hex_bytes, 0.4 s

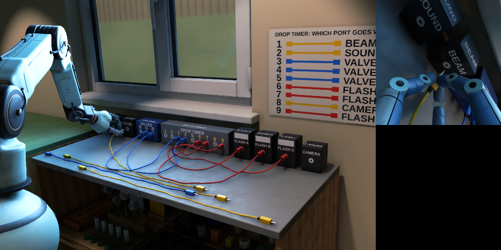R -322 433 1562, 50 55 67, 86 -41 -30, 5, tips 0 -12 146, 5 3 143, -12 8 146. Base. Camera 484, -2 27 96, 100 6 0

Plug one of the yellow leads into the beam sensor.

82681483883875F817FFF8007C681F7E47EA7ED7CD85483A800800800
